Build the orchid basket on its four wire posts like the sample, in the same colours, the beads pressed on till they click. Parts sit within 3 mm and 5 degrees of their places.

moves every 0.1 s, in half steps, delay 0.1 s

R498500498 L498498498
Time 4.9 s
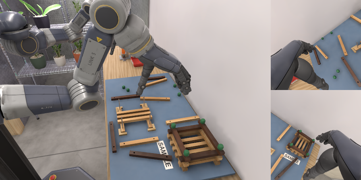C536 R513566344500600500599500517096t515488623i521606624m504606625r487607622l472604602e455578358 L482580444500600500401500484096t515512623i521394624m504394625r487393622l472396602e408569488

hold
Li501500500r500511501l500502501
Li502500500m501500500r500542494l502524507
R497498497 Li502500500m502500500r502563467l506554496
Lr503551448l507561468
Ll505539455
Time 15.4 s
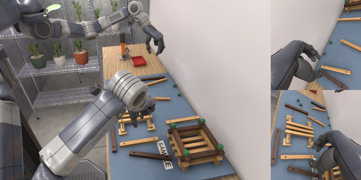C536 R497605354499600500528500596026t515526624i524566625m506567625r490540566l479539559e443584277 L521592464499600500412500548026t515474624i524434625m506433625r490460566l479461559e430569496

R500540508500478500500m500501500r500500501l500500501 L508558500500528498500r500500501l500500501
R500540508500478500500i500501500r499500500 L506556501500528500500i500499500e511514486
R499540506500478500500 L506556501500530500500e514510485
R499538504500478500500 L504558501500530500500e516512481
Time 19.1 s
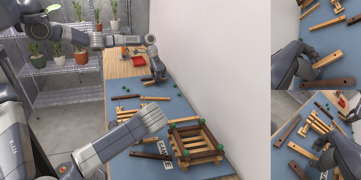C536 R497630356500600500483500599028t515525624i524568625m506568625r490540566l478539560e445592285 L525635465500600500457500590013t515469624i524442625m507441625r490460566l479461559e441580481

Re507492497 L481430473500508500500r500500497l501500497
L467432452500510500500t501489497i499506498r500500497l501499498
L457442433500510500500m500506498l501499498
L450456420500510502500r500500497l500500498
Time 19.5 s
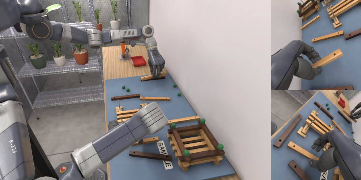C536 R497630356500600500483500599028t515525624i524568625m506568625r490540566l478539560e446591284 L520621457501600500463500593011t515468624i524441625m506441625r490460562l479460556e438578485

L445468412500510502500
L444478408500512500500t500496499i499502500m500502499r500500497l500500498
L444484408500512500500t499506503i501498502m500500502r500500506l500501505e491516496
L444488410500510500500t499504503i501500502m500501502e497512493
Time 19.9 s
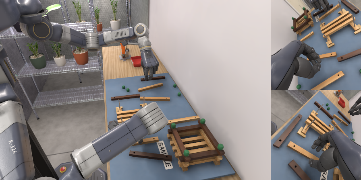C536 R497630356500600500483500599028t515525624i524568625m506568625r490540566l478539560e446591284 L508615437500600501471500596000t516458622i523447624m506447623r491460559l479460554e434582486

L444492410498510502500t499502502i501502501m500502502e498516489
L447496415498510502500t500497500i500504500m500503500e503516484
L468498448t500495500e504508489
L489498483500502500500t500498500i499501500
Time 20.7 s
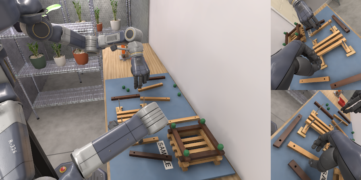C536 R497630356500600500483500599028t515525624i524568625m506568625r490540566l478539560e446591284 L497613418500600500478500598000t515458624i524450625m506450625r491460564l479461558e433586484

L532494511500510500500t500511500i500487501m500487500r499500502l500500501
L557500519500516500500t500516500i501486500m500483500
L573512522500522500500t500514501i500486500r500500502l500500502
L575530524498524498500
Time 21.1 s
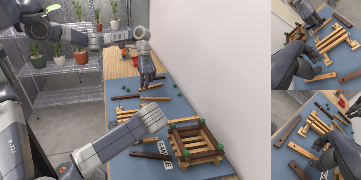C536 R497630356500600500483500599028t515525624i524568625m506568625r490540566l478539560e446591284 L507613421499600500487500599017t515469624i524438625m506436625r490460565l478461559e439582481

L563546520498522498500
L542558515500520498500t500501500
L523560509500518498500
L509546506500512498500
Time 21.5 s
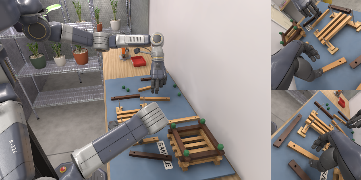C536 R497630356500600500483500599028t515525624i524568625m506568625r490540566l478539560e446591284 L519624425500600500504500600026t515474624i524432625m506432625r490460566l478461560e450577471

L500528502500506500500
L498512502
hold
L498498502500500498500
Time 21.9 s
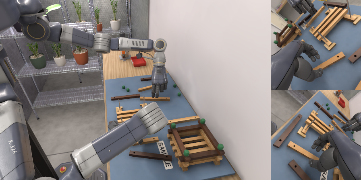C536 R497630356500600500483500599028t515525624i524568625m506568625r490540566l478539560e446591284 L520630425499600500508500600026t515474624i524432625m506432625r490460566l478461560e452578467

hold
hold
L496512499e502496498
L496524499
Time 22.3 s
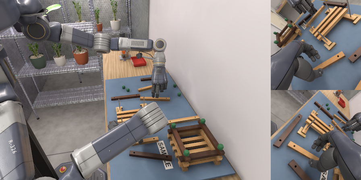C536 R497630356500600500483500599028t515525624i524568625m506568625r490540566l478539560e446591284 L520630425500600500508500600026t515474624i524432625m506432625r490460566l478461560e451578467

L498528502
L498526502t500496500i500504500m500503500
L496518499t500495500i500505500m500504500
L496510499i500505500m500504500
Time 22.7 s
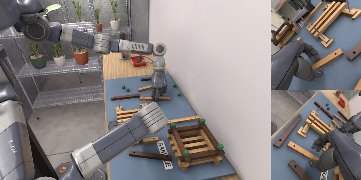C536 R497630356500600500483500599028t515525624i524568625m506568625r490540566l478539560e446591284 L520636425500600500508500600023t515472624i524434625m506434625r490460566l478461560e451579466

Lt500496500i500505500m500504500
L498500502t500496500i500505500m500504500
Li500505500m500504500
Lt500501500i500501500m500504500
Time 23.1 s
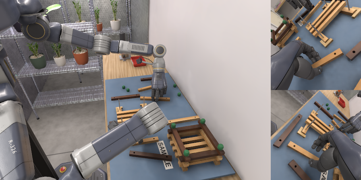C536 R497630356500600500483500599028t515525624i524568625m506568625r490540566l478539560e446591284 L520637425500600500508500600014t515468625i524440626m506439625r490460566l478461560e451579466

L496486499t500497499i499502499m500501500
L496470499500498500500t500492498i499503499m500501499r500500499l501500499
L490446498500494500500t501487496i499505498m500503498r500500497l501500497
L481428492500490500500t501487496i499506498
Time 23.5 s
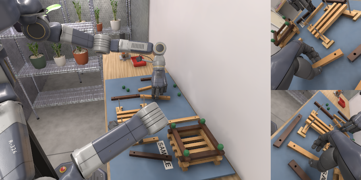C536 R497630356500600500483500599028t515525624i524568625m506568625r490540566l478539560e446591284 L520633425500600500507500600013t515468624i524440626m506439625r490460565l479461559e451579467

L467426483500486500500i499507498m499505498r500500497l501500497
L451432471500486500500t501489497r500500497l501499497e473504539
L435448461500486500500e467512538
L424464455500486500500r500500497l500500498e463522529
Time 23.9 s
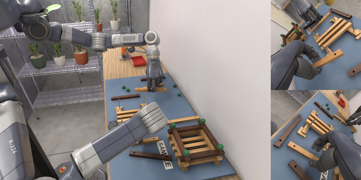C536 R497630356500600500483500599028t515525624i524568625m506568625r490540566l478539560e446591284 L512618420501600500497500600011t515467624i524441626m506439625r491460561l479460555e446579475

L420478452500486502500r500500497l500500498e463528521
L422488453500486502500e468526514
L435496459500488500500
L449498469500492500500t502489497m500505498r499499498l500499499
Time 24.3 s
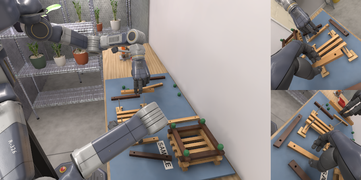C536 R497630356500600500483500599028t515525624i524568625m506568625r490540566l478539560e446591284 L495614410500600500487500599011t515467624i524441626m506439625r491460558l479460553e438585480

L469506481
L486514491500498502500
L494510499r500498499l500499499
hold
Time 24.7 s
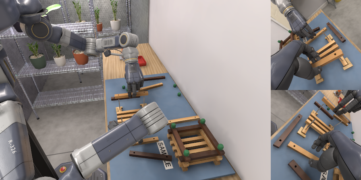C536 R497630356500600500483500599028t515525624i524568625m506568625r490540566l478539560e446591284 L490615406500600500483500599011t515467624i524441626m506440625r490459557l479459552e434588481

hold
hold
R498510502 L498498500496496499500
R499522504 L498500498494492499500
R499526504498500500500 L498500500496494499500
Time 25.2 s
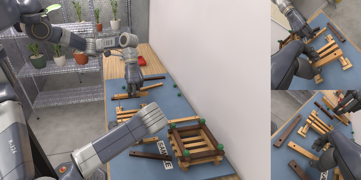C536 R497631356500600500483500599028t515525624i524568625m506568625r490540566l478539560e446591285 L490616406500600499482501598011t515467624i524441626m506440625r490458556l478458551e434589481

R497524503 L498502502
R498518502 L496506499
R498510500 L496508499
L498510500
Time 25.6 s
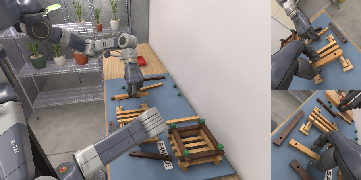C536 R497636357500600500483500599028t515525624i524568625m506568625r490540566l478539560e445593286 L490616406500600497479503598011t515467624i524441626m506440625r490458556l478458551e432590481

L498510502
L498506502
hold
L498500500
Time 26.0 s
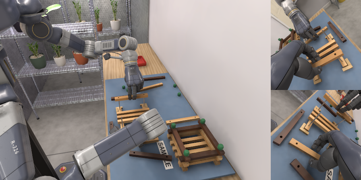C536 R497637357500600500483500599028t515525624i524568625m506568625r490540566l478539560e445593286 L490618406500600497480503598011t515467624i524441626m506440625r490458556l478458551e431591480

hold
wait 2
L498508502
L498518502
L498532500
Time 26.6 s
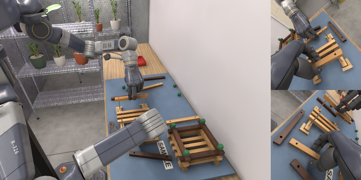C536 R497637357500600500483500599028t515525624i524568625m506568625r490540566l478539560e445593286 L490619406500600497480502598011t515467624i524441626m506440625r490458556l478458551e431592480

L498542500
L498546502e487514495
Rt500504500i500495500m500496500 L498544502t501492498i499505498m500504498e488512497
R498502500t500505500 L498536502t500497499i500502499m500501499
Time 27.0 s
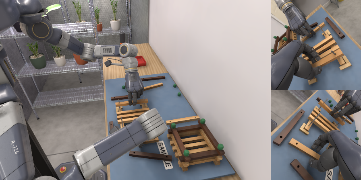C536 R497637357500600500483500599028t515525624i524568625m506568625r490540566l478539560e445593286 L490628406500600497480503598011t515467624i524441626m506440625r490458556l478458551e428595479

R498502500t500505500i500494500m500496500 L498524500t500501500i500499500m500499500
R498502500t500504500i500494500m500496500 L498512502t500502500i500498500m500498500
Rt500504500i500494500m500496500 Lt500503500i500496500m500496500
Rt500504500i500494500m500496500 Lt500503500
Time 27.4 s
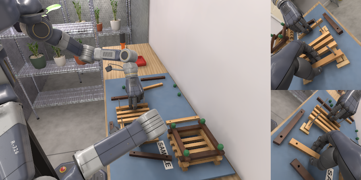C536 R497637357500600500483500599016t515531624i524561626m506563625r490540566l478539560e445594286 L490633406500600497480503598014t515469624i524439626m506439625r490458556l478458551e427597478

R500498500t500499500i500499499m500496500 L498500502t500502500m500496501
R500486500t500502499i499497499m501500500 L498492502m500495501
R498470502t501507498i499496499m500499499r500500499l500500499 L498480500t500503500i500495500m500492502r500501501l500501501
R495448505t501513497i499494499m500498499r500500497l501500497 L500464502500498500500m500495501r500503503l500501504
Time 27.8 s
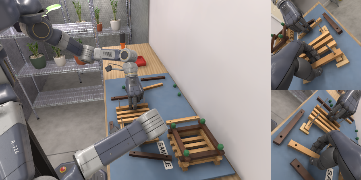C536 R498636357500600500483500599014t515530625i524558625m506560625r490540566l478539560e445593286 L490633407500600497480503598020t515471624i524436626m506435625r490458556l478458551e427597478

R496428511t501514497i499493498m499495498e524470491 L502450509i500497500m500499500r500501506l500501503
R495420525t501512497r500500497l501501497e533464497 L511444525500496500500r500501505l501501506
R494426540i498492497m500494497r500500497l501500498e538468506 L521446543502494500500
R492446556l500500498e539476517 L535456565502492500500r500500502
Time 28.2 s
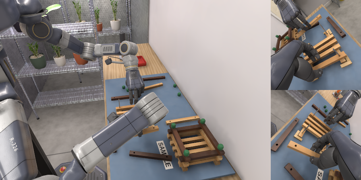C536 R497622359500600500483500599012t515533625i524558626m506560625r490540563l479540557e449588285 L491624409500600497478503597027t515474624i524432626m506432625r490460562l478460555e429593480

R490464565t502512496r500500497l500500498e540484525 L544468579500492500500r500500502l500500502
R488480563e533492528 L547482586500492500500r500500502
R489494551m499495498r500501497l500501498e523498525 L547492588502492500500r500500502
R493506531e513502517 L545500585502492498500r500500502
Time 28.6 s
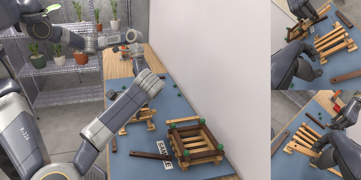C536 R496614372500600499483501599011t515532624i524558626m507560625r490540560l479540554e458584290 L501617425500600498472502596027t515474624i524432625m506432625r490460564l479460559e431587485

R497514514 L545506583502492498500
R497510503r500501498l500501498 L544516581502492500500
L540530572502492500500
L531542556502494498500
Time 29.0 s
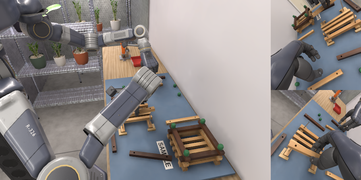C536 R495616377500600499483501599011t515532624i524558626m506560625r490541558l478541553e459584292 L511618444500600499466501594027t515474624i524432625m506432625r490460566l479460559e433583486

Rr500501499 L519548537500496498500
L508542518500496498500e503504495
L501530506
L498514502
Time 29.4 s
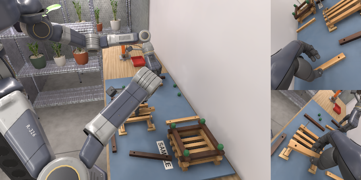C536 R495616377500600499483500599011t515532624i524558626m506560625r490542556l478542551e459584292 L516628453500600499463501593027t515474624i524432625m506432625r490460566l479460559e434584485

hold
hold
hold
hold
R498498500502506500500 L498510498
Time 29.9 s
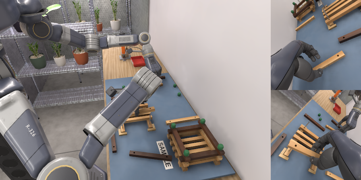C536 R495616377500600500483500599011t515532624i524558626m506560625r490542556l478542551e459584292 L516630453501600500462500593027t515474624i524432625m506432625r490460566l479460559e433584485

R498498500502510502500 L498522498
R498500500501510504500 L497526497
R498500502501510504500 L498524500502500500500
L498516500
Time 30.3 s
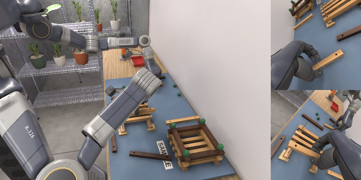C536 R495616377498600501490499599011t515532624i524558626m506560625r490542556l478542551e458585291 L516635453501600500462500593027t515474624i524432625m506432625r490460566l479460559e433586484

R498502500500502500500 L498508498
R498506500
R496508499 L496500499
R496510499
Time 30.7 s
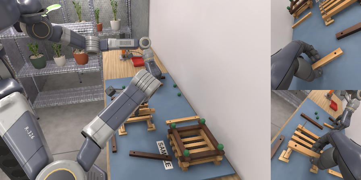C536 R495617377497600501492499600011t515532624i524558626m506560625r490542556l478542551e458586291 L517637453500600501462500593027t515474624i524432625m506432625r490460566l479460559e433586483

R498510500
L498498500
R498502500
hold
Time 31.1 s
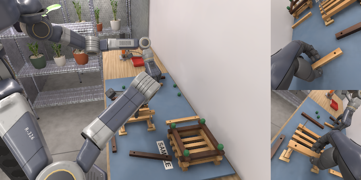C536 R495618377497600501492499600011t515532624i524558626m506560625r490542556l478542551e457587292 L516637453500600501462500593027t515474624i524432625m506432625r490460566l479460559e433586483

hold
R498508500
R498518500 Lt500496500i500505500m500504500
R498532500 L498500500t500495500m500505500
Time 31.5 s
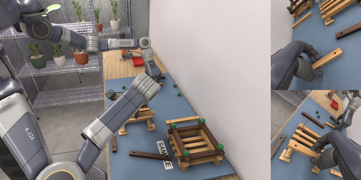C536 R495620377497600501492499600011t515532624i524558626m506560625r490542556l478542551e456588292 L516637453500600501462500593027t515474624i524432626m506432625r490460566l479460559e433586483

R498542500e489514502 L498502500t500495500i500506500m500505500
R498546498e489516502 Lt500496500i500506500m500505500
R498546498t502509498i499495498m500497499r500501500e487518503 L498502500t500496500i500506500m500505500
R496536499t501503499i500498499m500499499 Lt500496500i500506500m500505500
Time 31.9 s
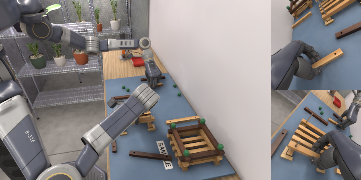C536 R495629377497600501492499600011t515532624i524558626m506560625r490542556l478542551e454591292 L517637453500600501462500593014t515469624i524440626m506439625r490460566l479460559e433587483

R496524499t500499500i500501500m500501500r500499500 L498496500t500499500i499502500m500501500
R498510500t500498500i500502500m500502500r500499500 L496486499498498500500t501494498i499503499m500501499r500500499
R498502500t500497500i500503500m500504500 L497470497498496500500t501489497i499505498m500503498r500500497l500500498
R498502498t500497500i500504500m500505501 L497454495500484500500t502487496m500505498l501500497
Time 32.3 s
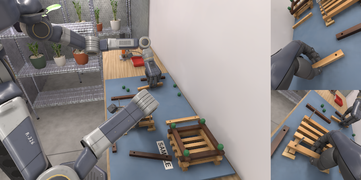C536 R495634377497600501492499600015t515530625i524560626m506560624r490542556l478542551e452593293 L516635453500600500461500592013t515468625i524441626m506440625r490460566l479460559e433586483

R498500498m500505501 L497442493502472500500i499506497r500500497e486490519
R498492500t500499500m500505501 L497438485500468500500t502487496i498507497m500506497r500500497l501499498e485490521
R500480500t500498500i500505500m500507501r500500501l500499501 L495438474500466500500t501488497r500500497l500500498
R502464500500500498500i500505500m500506501r500498503l500500503 L492446463500464500500r500500497l500500498
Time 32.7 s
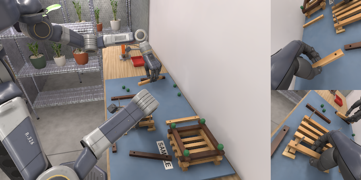C536 R495633377497600501492499600022t515528624i524563626m506565625r490542556l478542551e452593293 L516623450500600500444500583011t515467624i524441625m507440625r490460562l479460556e430585487

R506452501501498496500m500502501r500499506l501498505 L492452453500464500500
R522446505499498494500m500499500l501499503 L488462442500464500500m499505498r500499497l500499498
R541444507500496492500r500500503l501498504e541460509 L489468438500464500500
R563454510500496490500r500500502e547456518 L489478436498464502500
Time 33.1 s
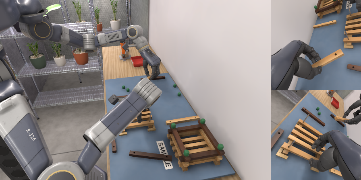C536 R499622377501600501490499600027t514526624i524568626m506568626r490541562l479540556e456589293 L514613439501600501423500564011t515467625i523441625m506440625r491460558l479459553e428585489

R581468513502496490500r500500502l500499503e549460531 L490486434500464500500r499499498l500499498
R589482515502496490500r500500502 L488492434500464500500
R591492514501496488500r500500502 L486494432500464500500
R591500514501496488500r500500502l500500501 L486498432500464500500i499507498r500498499
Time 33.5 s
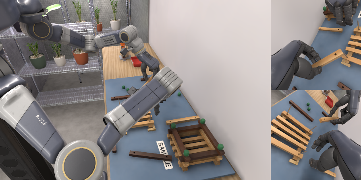C536 R517616380508600502487499599027t514526624i524568626m506568625r490540564l478539559e466581299 L512611425500600500409500541011t515467625i523441625m506440625r490459556l478458551e432585485

R591508515501496488500 L486500432500464500500
R585520514502496490500e534476559 L488500434500462500500e542496456
R575530512502496490500 L488500434500462500500e545494450
R556542508500498490500 L488502432500464500500e545496442
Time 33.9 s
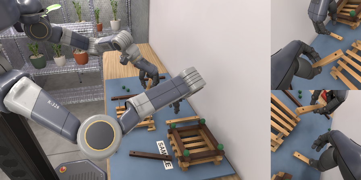C536 R537620384515599503484499599027t514526624i524568626m506568625r490540566l478539560e475575311 L510611410500600501401500515011t515467625i524441626m506440625r490457556l478458551e440586477

R534548505500498490500 L488504432500466500500e543496436
R514542501 L486506440500468500500e536498438
R502528498501498496500 L488510450500472500500e526500446
R498514500 L492516470500482500500e512504466
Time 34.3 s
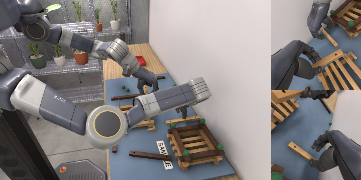C536 R545629385520598504482500598027t514526624i524568626m506568625r490540566l478539560e477575319 L508612397500600501401500490011t515467625i524441626m506440625r490457556l478458551e449585463

L496520489500492500500e501506486
L498514500
L498504502
hold
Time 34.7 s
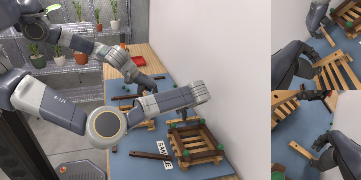C536 R545630385520598504481500598027t514526624i524568626m506568625r490540566l478539560e476576319 L507615394500600501401500484011t515467625i524441626m506440625r490457556l478458551e450586459

hold
R496510499 L500498502498494502500
R496522499 L501498504495490503500
R496526499 L501500504
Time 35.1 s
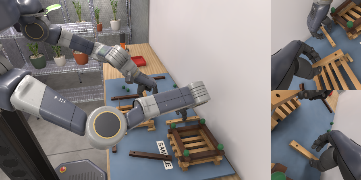C536 R545632385520598504481500598027t514526624i524568626m506568625r490540566l478539560e476577319 L507615394499600499402499481011t515467625i524441626m506440625r490457556l478458551e450586458

R498524500 L500502502
R498516502 L498504500
R496508501 L496508499
L498510502
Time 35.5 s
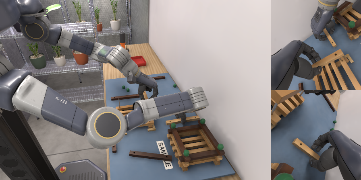C536 R545636385520598504481500598027t514526624i524568626m506568625r490540566l478539560e476578321 L508616394498600498402498479011t515467625i524441626m506440625r490457556l478458551e450587458

L498510502
hold
hold
hold
